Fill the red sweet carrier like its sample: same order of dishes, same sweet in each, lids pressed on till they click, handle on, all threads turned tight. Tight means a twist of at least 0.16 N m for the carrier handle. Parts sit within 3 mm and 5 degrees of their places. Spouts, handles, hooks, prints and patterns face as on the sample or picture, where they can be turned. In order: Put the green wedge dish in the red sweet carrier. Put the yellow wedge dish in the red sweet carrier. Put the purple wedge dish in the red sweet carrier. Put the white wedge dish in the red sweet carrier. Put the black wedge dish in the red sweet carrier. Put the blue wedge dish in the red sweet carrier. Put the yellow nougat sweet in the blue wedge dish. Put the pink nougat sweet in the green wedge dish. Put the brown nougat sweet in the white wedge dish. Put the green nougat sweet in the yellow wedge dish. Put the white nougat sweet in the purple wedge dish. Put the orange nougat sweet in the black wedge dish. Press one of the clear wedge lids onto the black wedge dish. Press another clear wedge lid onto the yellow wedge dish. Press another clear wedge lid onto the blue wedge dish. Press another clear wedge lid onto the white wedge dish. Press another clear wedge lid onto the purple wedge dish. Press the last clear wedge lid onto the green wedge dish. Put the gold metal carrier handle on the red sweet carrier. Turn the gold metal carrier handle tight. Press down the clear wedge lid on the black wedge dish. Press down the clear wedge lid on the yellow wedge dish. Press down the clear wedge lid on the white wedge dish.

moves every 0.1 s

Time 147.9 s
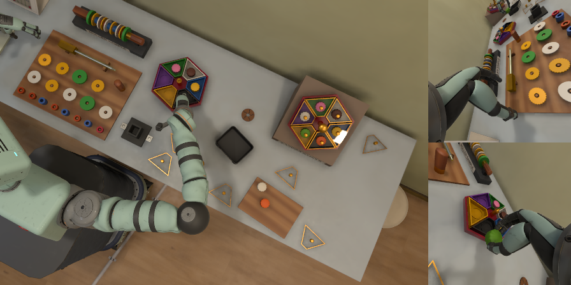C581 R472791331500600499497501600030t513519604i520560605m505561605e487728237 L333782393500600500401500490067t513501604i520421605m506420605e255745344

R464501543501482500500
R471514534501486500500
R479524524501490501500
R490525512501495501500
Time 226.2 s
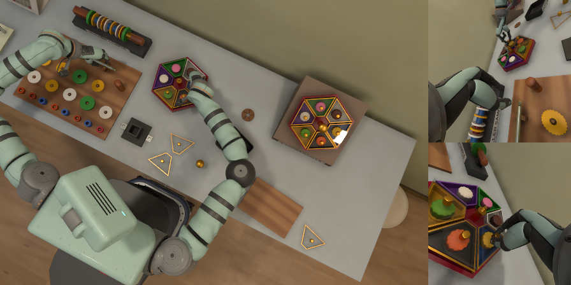C581 R485803355500600501486499599001t513531604i513551605m506538553e522750267 L402781367500600500404500472011t513478605i513443606m506464562e323743318

R501500499t500508498i501492498
R501499499t500503499i500497499
Rt500500499i500501500
Rt500499500i500502500
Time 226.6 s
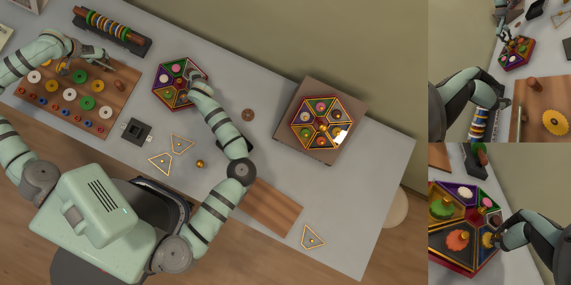C581 R485803355500600500486500599003t513529604i513552605m506538553e522749267 L402781368500600500404500472011t513478605i513443606m506464562e322743318

Rt500498500i500502500
Rt500498500i500503500
Rt500498500
R500499498t500497500i500503500
R500498498
R500493498
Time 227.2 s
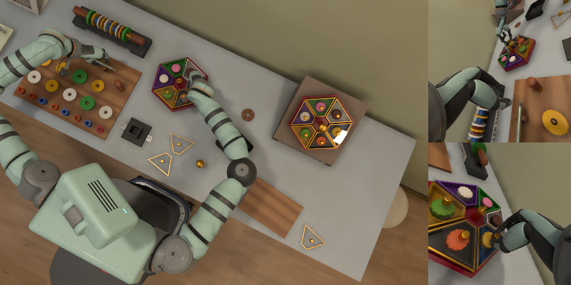C581 R485803355500600500486500599007t513527604i513555604m506538553e522749267 L402781368500600500404500472011t513478605i513443606m506464562e322742317

R500486499t500498500m500500501
R500475499t500497501i500499501m500499504
R500466498i500500501m499500505e499481500
R500463498m499500505
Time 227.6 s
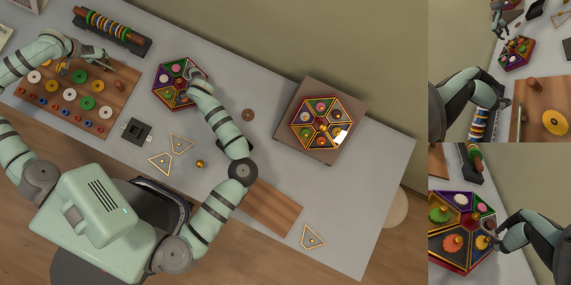C581 R485793355500600501486499599010t513524604i513556605m506537556e523743266 L402781368500600500404500472011t513478605i513443606m506464562e322742317

R500464498t500499500
R501472499m500500502
R501482499m500500502
R500491499
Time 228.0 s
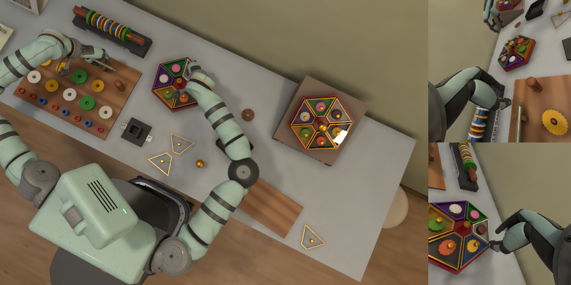C581 R485782355500600500486500599011t513523604i513556605m505537560e522737266 L402781368500600500404500472011t513478605i513443606m506464562e322742317

Rm500500502
R500499498
hold
hold
Rm500499501
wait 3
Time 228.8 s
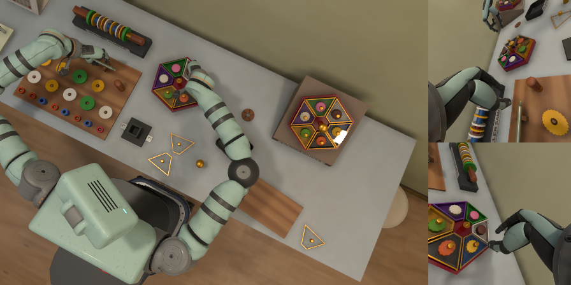C581 R485781355500600500486500599011t513523604i513556605m505536562e522737266 L402781368500600500404500472011t513478605i513443606m506464562e322742317

R503499498
R512497497500500498500
R528493494499501496500e507493493
R548489489498502493500e513488487
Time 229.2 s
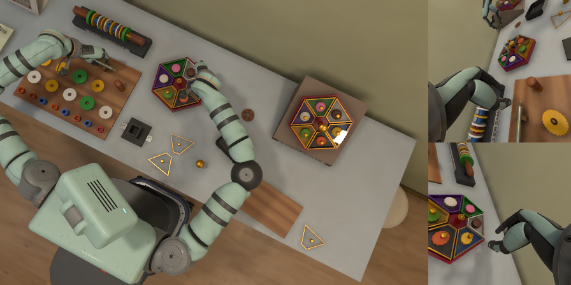C581 R494780354505600499487501599011t513523604i513556605m505536562e525735264 L402781368500600500404500472011t513478605i513443606m506464562e322742317

R567485482497503491500e519485479
R584481473496504489500e523482472
R596477462495504489500e526480462
R604473448494505490500e527480454
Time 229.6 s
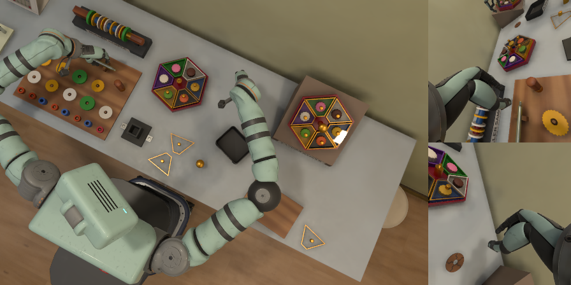C581 R532772340520598492493509599011t513523604i513556605m505536562e535727250 L402781368500600500404500472011t513478605i513443606m506464562e322742317

R607471432493506491500e525480445 Le502503502
R605473416492506493500e522482439
R598477402492505497500e517488431
R587483391493504501500e511494428
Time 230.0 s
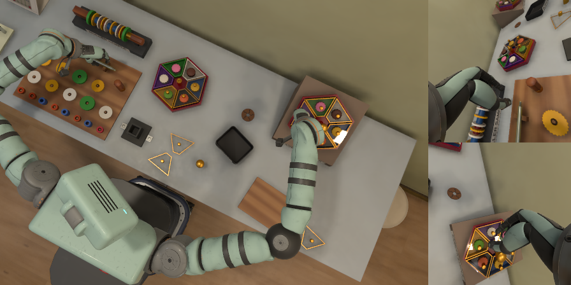C581 R576761301526595481502520598011t513523604i513556605m505536562e545719220 L402781368500600500404500472011t513478605i513443606m506464562e322742317

R572491385495503504500e505501427 L500499499
R555500383498502506500e499507427
R539509386501501508500
R523517395504500509500
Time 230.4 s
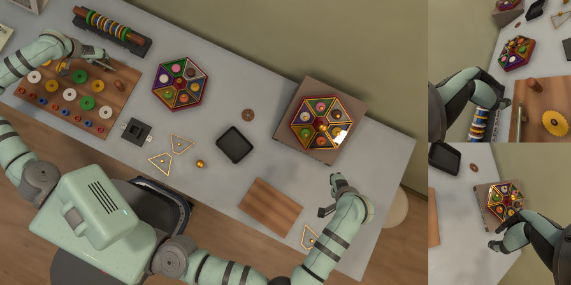C581 R598763251515597481502519598011t513523604i513556605m505536562e545722187 L402781367500600500404500472011t513478605i513443606m506464562e322743317

R510523406506499509500e485521445
R501526420507498509500e483525454
R494527435508498508500e484526463
R490525449508498506500
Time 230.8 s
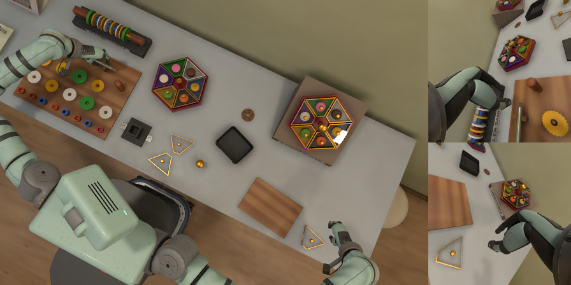C581 R597776218504600494497507600011t513523604i513556605m505536562e537733164 L402781367500600500404500472011t513478605i513443606m506464562e322743318

R490520462507498505500
R491514475505499503500
R494507488502499502500
R497501496
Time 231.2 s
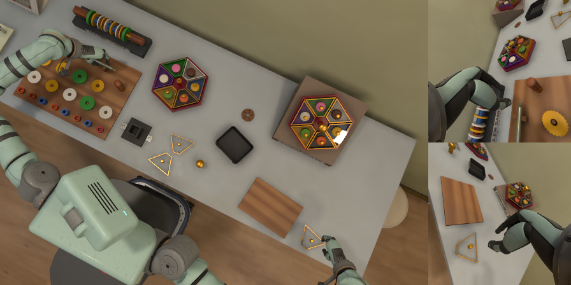C581 R594781209500600500495500600011t513523604i513556605m505536562e532739157 L402781367500600500404500472011t513478605i513443606m506464562e322743318

hold
hold
hold
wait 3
R498498501
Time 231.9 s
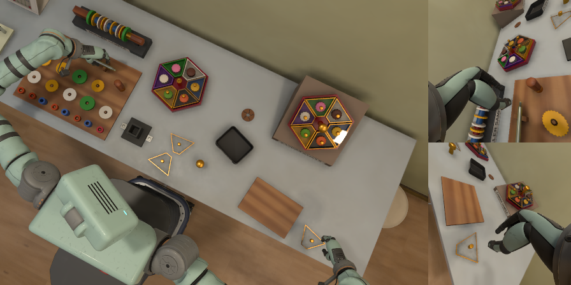C581 R594781209500600500495500600011t513523604i513556605m505536562e532738157 L402781368500600500404500472011t513478605i513443606m506464562e322743318

hold
hold
R499499499
R499503499
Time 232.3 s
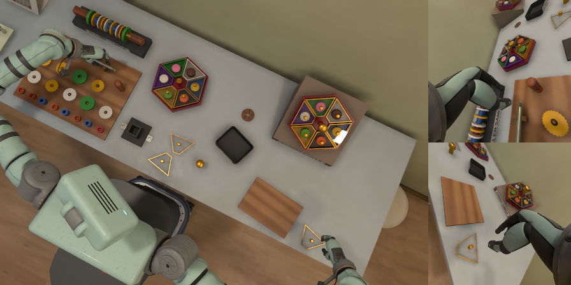C581 R594782210500600500495500600011t513523604i513556605m505536562e532738157 L402781368500600500404500472011t513478605i513443606m506464562e322743318

R499510499
R499519499
R499526499e500511500
R499529499501501499500e501512500
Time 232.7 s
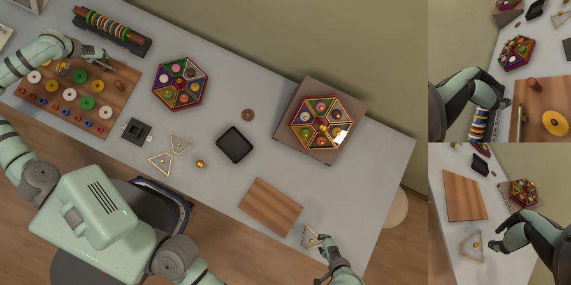C581 R594792210500600500495500600011t513523604i513556605m505536562e532741157 L402781368500600500404500472011t513478605i513443606m506464562e322743318

R499528499e501508501
R499522499e503506503
R499513500e501503502
R498505499e501502501
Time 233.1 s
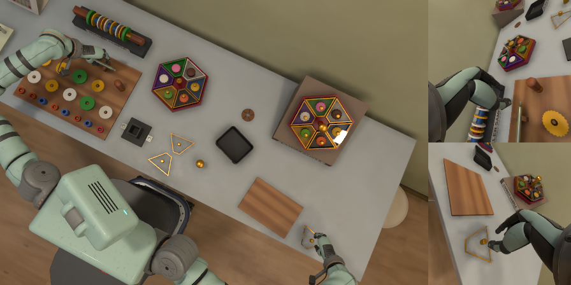C581 R594801210500600500496500600011t513523604i513556605m505536562e532744157 L402781368500600500404500472011t513478605i513443606m506464562e322743318

hold
hold
hold
hold
R499503500
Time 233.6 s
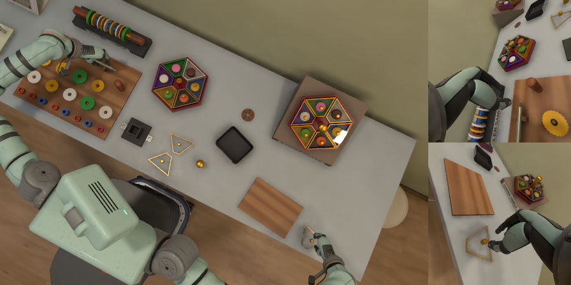C581 R593801209500600500496500600011t513523604i513556605m505536562e532744157 L402781368500600500404500472011t513478605i513443606m506464562e322743318

R499508500
R499514499
R499518498500499500500
R499515498e501516502
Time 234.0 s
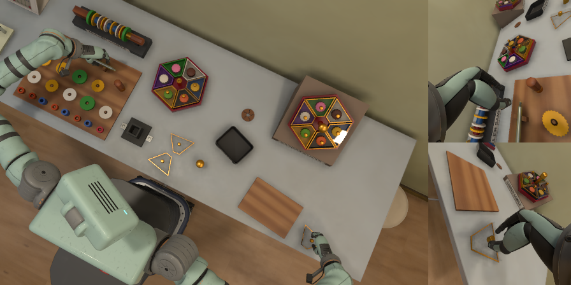C581 R593808209500600500495500600011t513523604i513556605m505536562e533746158 L402781368500600500404500472011t513478605i513443606m506464562e322743318

R499510499e498524502
R499505500e500517502
Re501506502
hold
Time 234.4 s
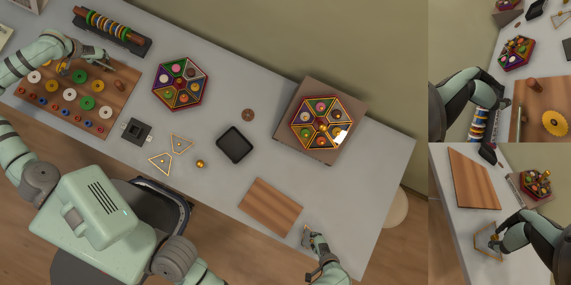C581 R593811209500600500495500600011t513523604i513556605m505536562e532753158 L402781367500600500404500472011t513478605i513443606m506464562e322743318

Rt500502500i500497500
Rt500505500i500495500
Ri500495500
Rt499504500i500494500
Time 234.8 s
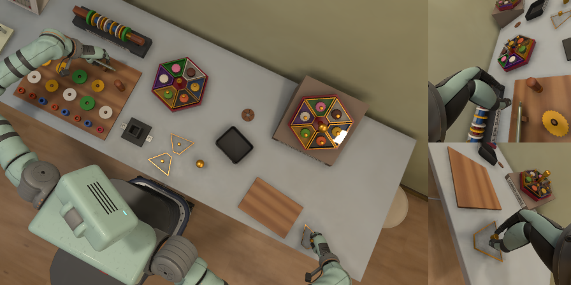C581 R593811209500600500495500600005t513527604i513551606m505536562e532753158 L402781368500600500404500472011t513478605i513443606m506464562e322743318

Rt499504500i500494500
Rt500501500i500496500
Rt501505499i501495498m500500499
Rt502509497i502491496m500500498
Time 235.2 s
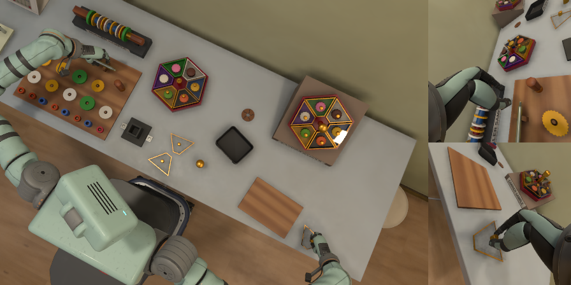C581 R593811209500600500495500600003t513527605i513549606m505536562e532753158 L402781368500600500404500472011t513478605i513443606m506464562e322743318

Rt501513495i502489495m500500497
hold
Rt501513496i502488496m500500497
hold
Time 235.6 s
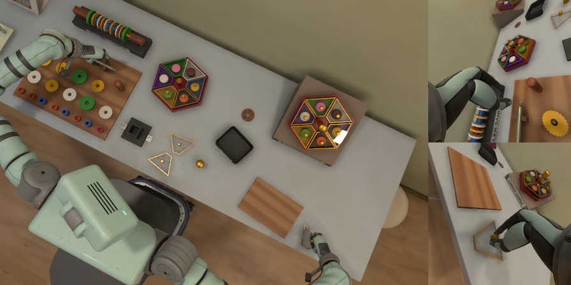C581 R593811209500600500495500600002t513528604i514549605m505536559e532753158 L402781368500600500404500472011t513478605i513443606m506464562e322743318

Rm500500497
R499497499
R499490499
R499481500t502512496m500500498
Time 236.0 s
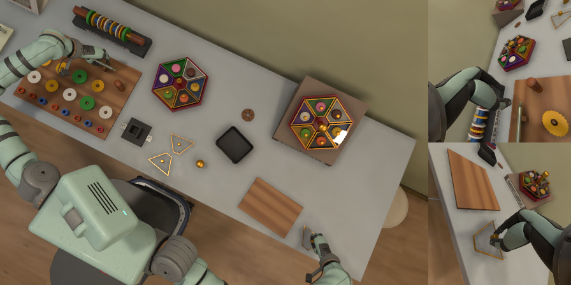C581 R593808209500600500495500600002t513529604i514549606m505537556e532753158 L402781368500600500404500472011t513478605i513443606m506464562e322743318

R498466501
R496455503
R487456516m500501498
R477464531e499489498
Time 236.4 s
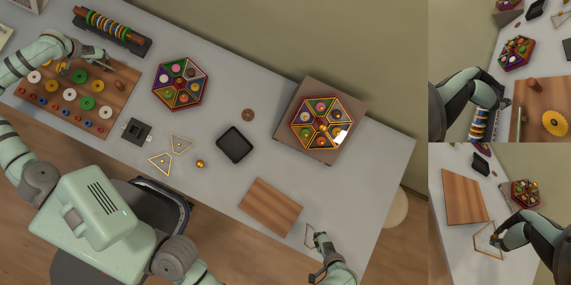C581 R590791215501600500495500600002t513529604i514549606m505537554e531746156 L402781367500600500404500472011t513478605i513443606m506464562e322743318

R469478542500501501500e499494499
R465492548e503495503
R463498549500500500500e506493507
R463499549e509488511
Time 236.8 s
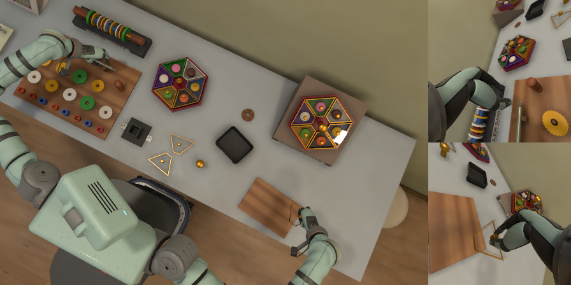C581 R575788236500600499496501600002t513529604i514549606m505538553e531742156 L402782367500600500404500472011t513478605i513443606m506464562e322743318

R463498550e512480516
R462498550501501500500
R462499550
R463498550
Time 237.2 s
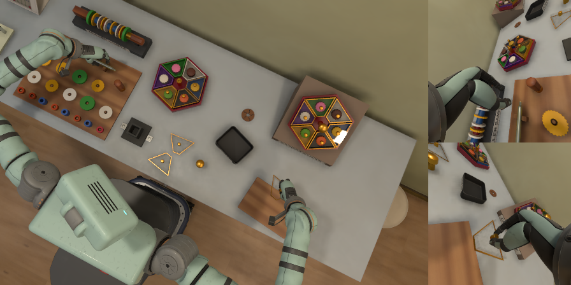C581 R559788258501600499497501600002t513529604i514549606m505538553e537734165 L402781368500600500404500472011t513478605i513443606m506464562e322743318

R463499550
R463499550
R463498550501501501500
R463498550
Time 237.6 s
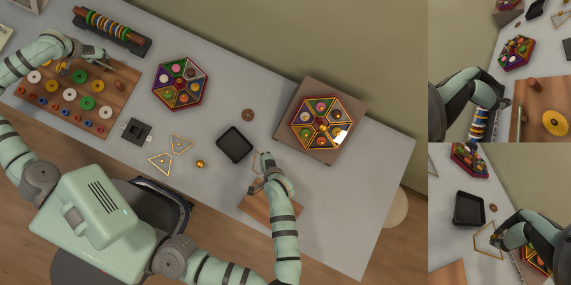C581 R543788281500600499498501600002t513529604i514549606m505538553e544724184 L402781368500600500404500472011t513478605i513443606m506464562e322743318

R463498550
R463499550
R464498550e495483563
R464498550
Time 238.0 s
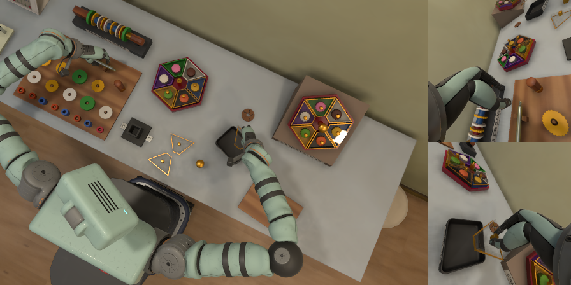C581 R528788303499600499498501600002t513529604i514549606m505538553e546717210 L402782368500600500404500472011t513478605i513443606m506464562e322743318

R464498551501501499500t503512496m500500499
R464498551
R464498550
R465498550502501500500
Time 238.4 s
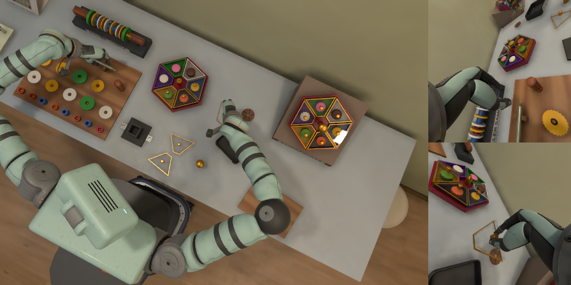C581 R512788326500600499499501600002t514529604i514549606m505538552e538714236 L402782368500600500404500472011t513478605i513443606m506464562e322743318

R465497550e468503554
R465497550
R464497551
R464498550
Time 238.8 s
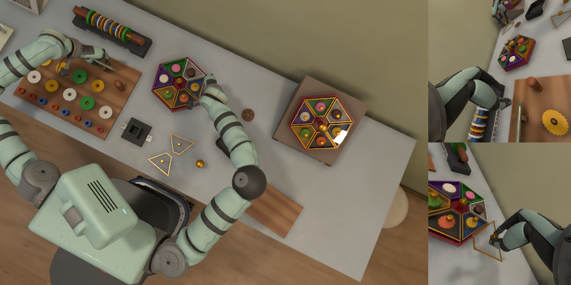C581 R496788348499600499499501600002t514529604i514549606m505538552e524717258 L402782368500600500404500472011t513478605i513443606m506464562e322743317

R465498550
R466500549502501499500
R472511540
R479522530
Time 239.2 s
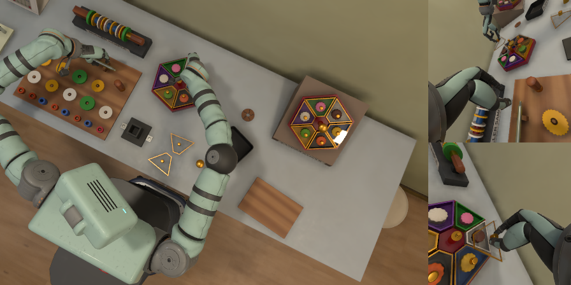C581 R482792368500600499500501600002t514529604i514549606m505538552e506729274 L402782368500600500404500472011t513478605i513443606m506464562e322742317

R489523516
R498518505
R501508500
R501501498
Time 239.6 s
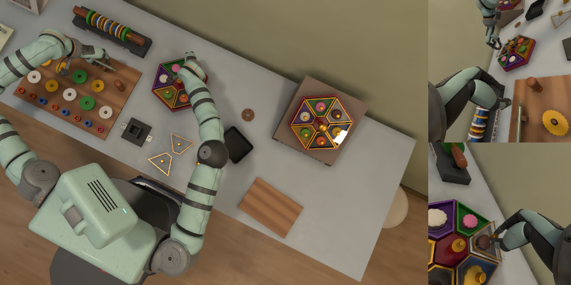C581 R480799371500600500500500600002t514529604i514549606m505538552e500737278 L402781368500600500404500472011t513478605i513443606m506464562e322742317

hold
hold
hold
hold
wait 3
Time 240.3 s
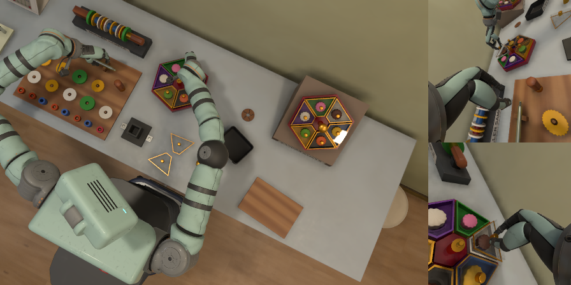C581 R480799371501600500500500600002t514529604i514549606m505538552e500737278 L402782368500600500404500472011t513478605i513443606m506464562e322742317

R501498496
R502498496
hold
hold
hold
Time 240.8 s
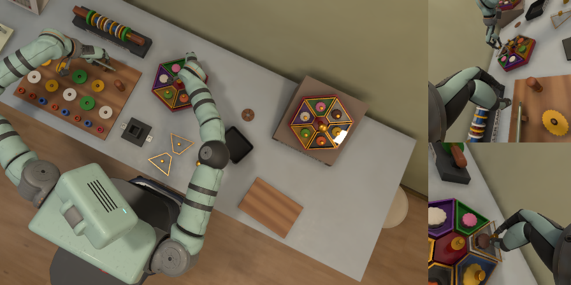C581 R481799371501600500500500600002t514529604i514549606m505538552e501737278 L402782368500600500404500472011t513478605i513443606m506464562e322742317

R500500497500499499500e496501502
R500501497501498498500
R500503498501498497500
R500505498501498498500
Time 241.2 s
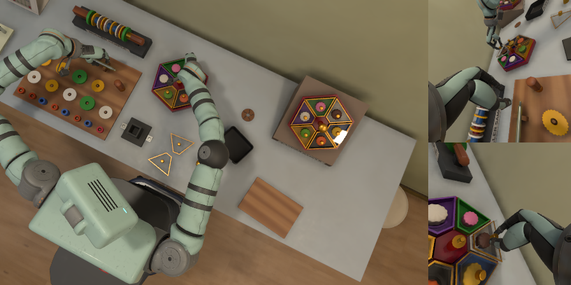C581 R481800371503600501498499600002t514529604i514549606m505538552e500736278 L402782368500600500404500472011t513478605i513443606m506464562e322743317

R500505497
R500504497
R500502498
hold
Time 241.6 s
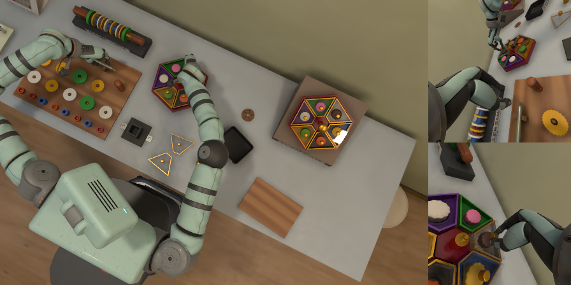C581 R481803371504600502497499600002t514528604i514549606m505538552e500737278 L402781368500600500404500472011t513478605i513443606m506464562e322743317

hold
hold
R501503498
R501507498
R501510497
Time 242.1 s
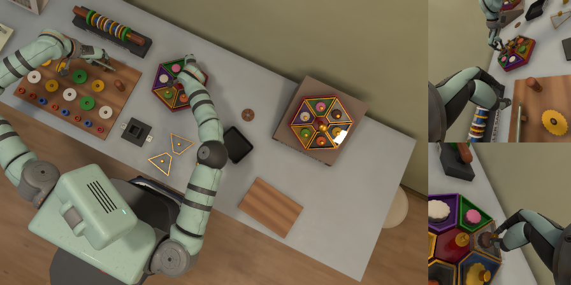C581 R481803371504600502497498600002t514529604i514549606m505538552e500738278 L402781367500600500404500472011t513478605i513443606m506464562e322743318

R501513498
R501514498t500511496
hold
hold
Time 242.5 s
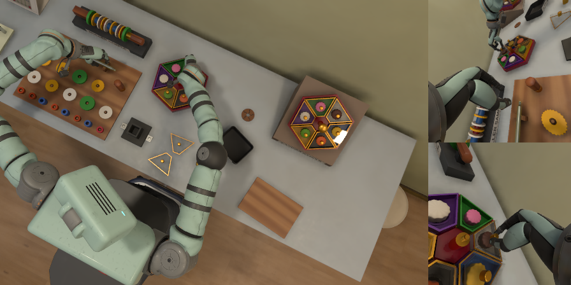C581 R481803371503600503497497600002t514528604i514548605m505538552e500739278 L402781367500600500404500472011t513478605i513443606m506464562e322743318

R501506498
R501500498t500509498i501490497
R501499498t500503499i500497499
Rt500500499i500501500
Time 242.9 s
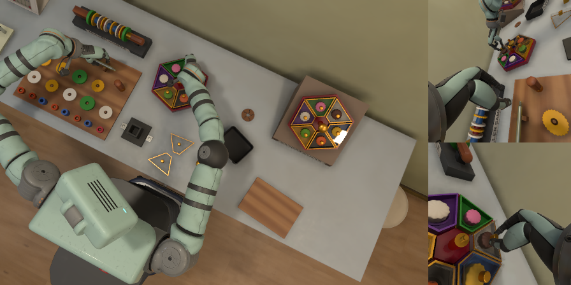C581 R481803371503600502497498600003t514527604i514548605m505538552e501738278 L402782368500600500404500472011t513478605i513443606m506464562e322743318

Rt500499500i500502500
Rt500499500i500503500
R500499497t500498500i500503500
Rt500496500i500507500m500500502
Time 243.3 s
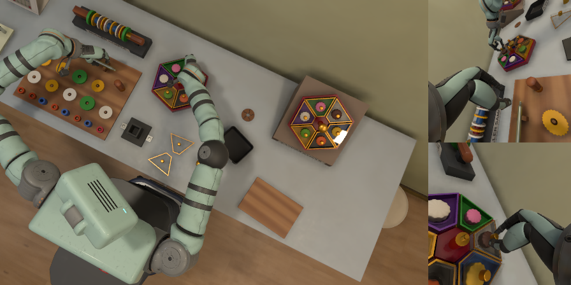C581 R481803371504600502497499600006t514526604i514551605m505538552e501738278 L402781368500600500404500472011t513478605i513443606m506464562e322743318

Rt499495500i499507500
Rt499495500i498507500m500498506
Rt499496501i498505500m500498506
R500498498t499497501m500499506
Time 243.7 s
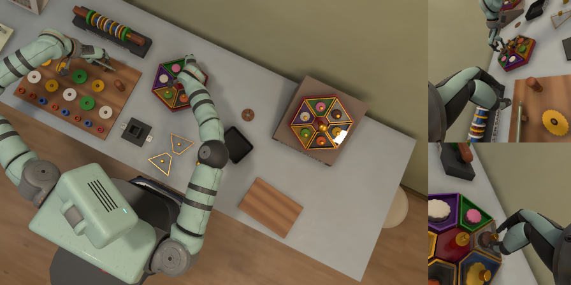C581 R481803371504600501497499600014t513521604i512559605m505535559e501738278 L402781368500600500404500472011t513478605i513443606m506464562e322743317

R501491498t499502500i500498500m500501505
R500483497500499500500t500508499i501492499m500501502
R497473489499496500500t501513497i502488497m500500498
R494467479499491500500t500499500i500499500m500500501e515475489
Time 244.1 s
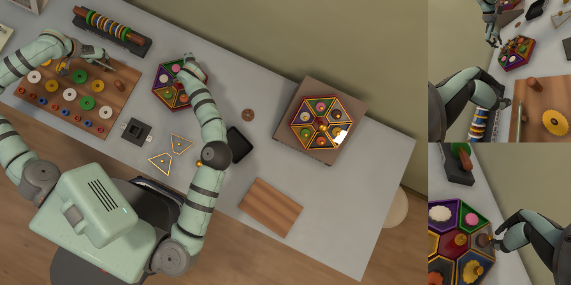C581 R480795368504600501492500600002t513529603i514550604m505536560e503733277 L402782368500600500404500472011t513478605i513443606m506464562e322743317

R490476462499484500500t500495501i500504501e527474482
R486490447499477501500m500500502e536481477
R484497442499474501500m500501501
R483499441499473501500
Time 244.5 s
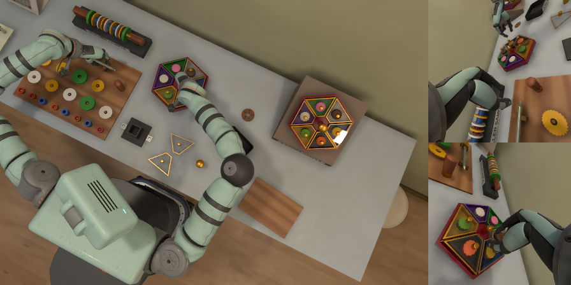C581 R473791346503600502459500591011t513523604i513556605m505536562e517723266 L402781368500600500404500472011t513478605i513443606m506464562e322743317

R483499441499473501500
R483499441499473502500
R483499441498473502500e524509480
R483499441498473501500e520506481
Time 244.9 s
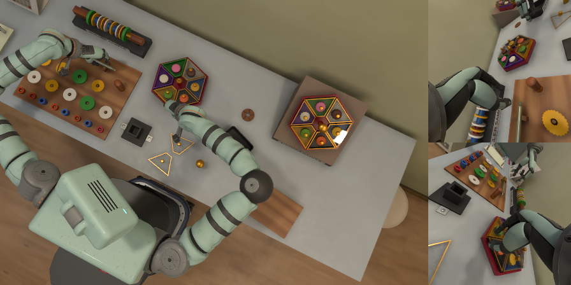C581 R465790321501600502427499568012t513522605i513556605m505537563e529724256 L402781368500600500404500472011t513478605i513443606m506464562e322743317

R482499441498473501500
R482500441498473501500
R483500441498473501500
R484502443498474500500
